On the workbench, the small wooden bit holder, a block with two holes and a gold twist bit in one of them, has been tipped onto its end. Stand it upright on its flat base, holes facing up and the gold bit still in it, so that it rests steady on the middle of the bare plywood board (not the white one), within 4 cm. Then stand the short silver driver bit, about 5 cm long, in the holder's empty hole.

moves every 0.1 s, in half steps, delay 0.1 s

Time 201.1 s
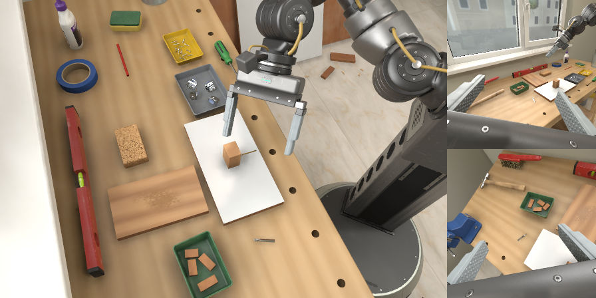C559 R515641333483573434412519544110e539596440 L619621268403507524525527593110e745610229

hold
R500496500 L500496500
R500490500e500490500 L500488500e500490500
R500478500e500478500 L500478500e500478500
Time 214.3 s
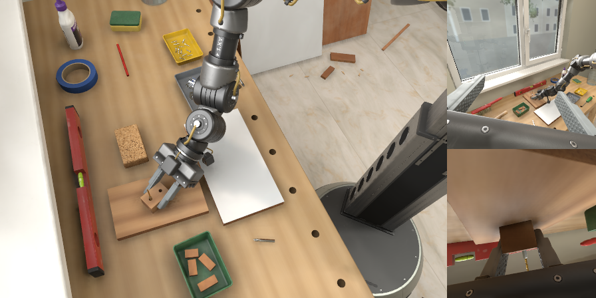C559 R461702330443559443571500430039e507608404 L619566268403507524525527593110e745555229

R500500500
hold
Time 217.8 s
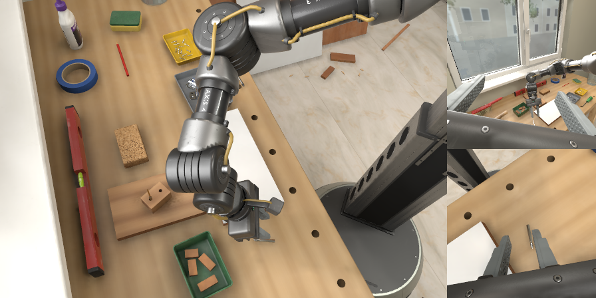C559 R526697310556583496493500400034e503614364 L619566268403507524525527593110e745555229

R487542485
R491524492
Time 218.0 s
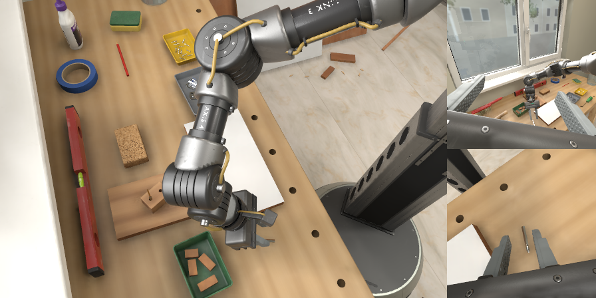C559 R526701308558582496492501400034e503615362 L619566268403507524525527593110e745555229

hold
R500502500
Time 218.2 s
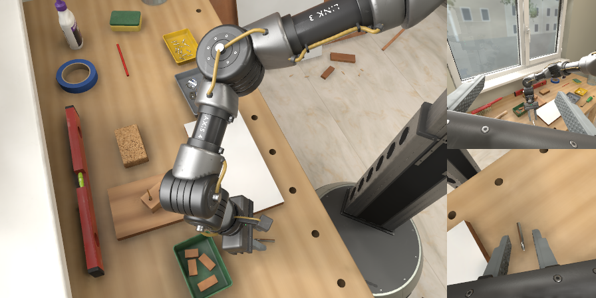C559 R525704307558582496492501400034e504616359 L619566268403507524525527593110e745555229

hold
hold
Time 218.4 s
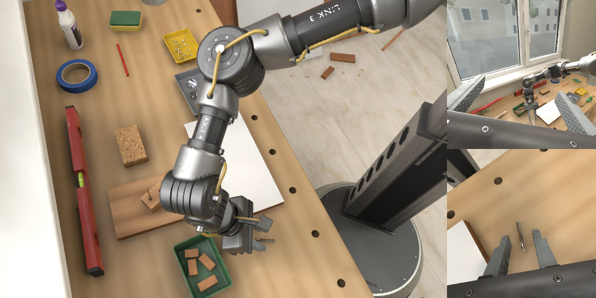C559 R525704307557582496492500400034e504617359 L619566268403507524525527593110e745555229

R500502500500500500490
R499506504500498500500
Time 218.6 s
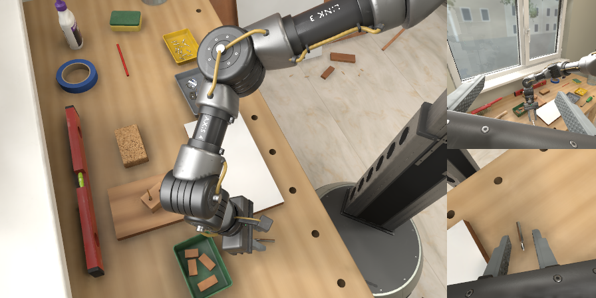C559 R524704307557582496492500400034e504617359 L619566268403507524525527593110e745555229

R499510506500498500480
R499510506
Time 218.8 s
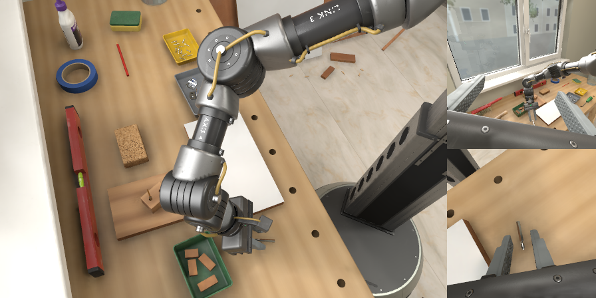C559 R524705308557582496493500400014e504617359 L619566268403507524525527593110e745555229

R497512504500498500500
R498512502
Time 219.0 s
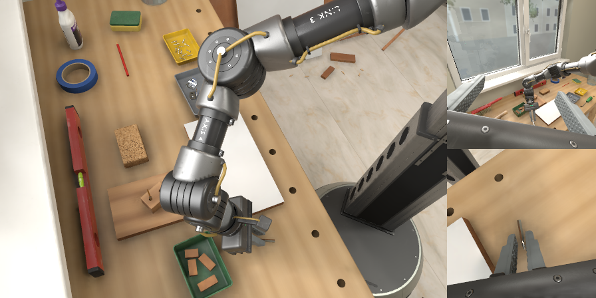C559 R524706308557582497494500400014e504617358 L619566268403507524525527593110e745555229

R500512500
R500512500
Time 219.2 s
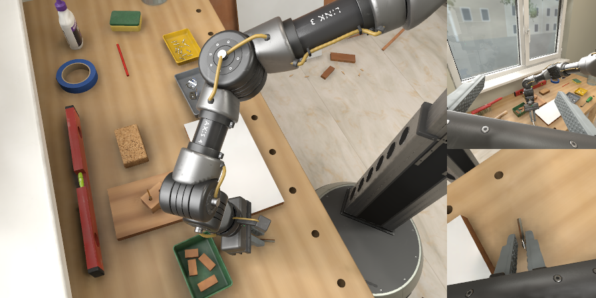C559 R524707308557582497494500400014e505618358 L619566268403507524525527593110e745555229

R500514502
R500512502
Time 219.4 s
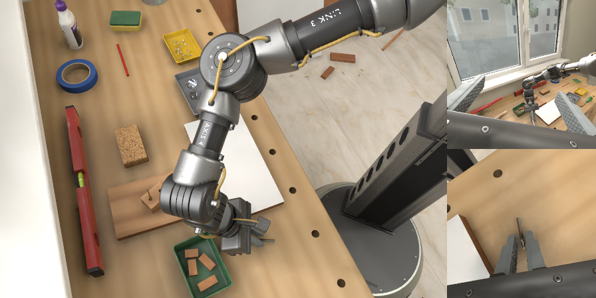C559 R524708308558582497494500400014e505618357 L619566268403507524525527593110e745555229

R500500500
hold
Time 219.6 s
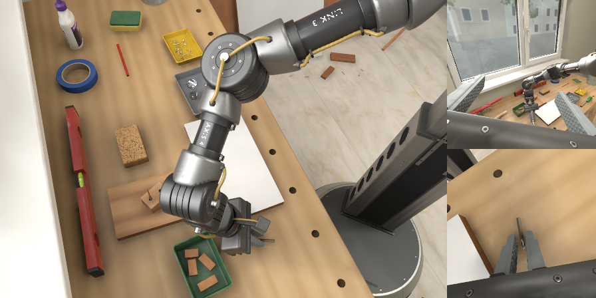C559 R524708308557582497494500400014e505618357 L620566268403507524525527593110e745555229

R500500500
hold
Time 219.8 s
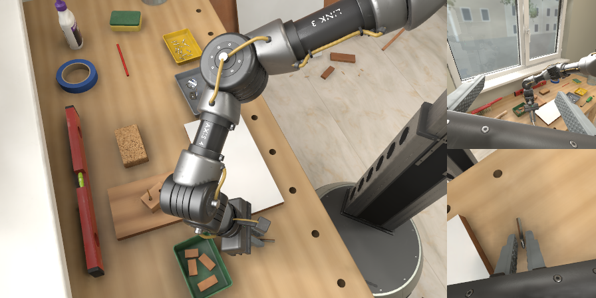C559 R524708308558582497494500400014e505618357 L619566268403507524525527593110e745555229

hold
hold
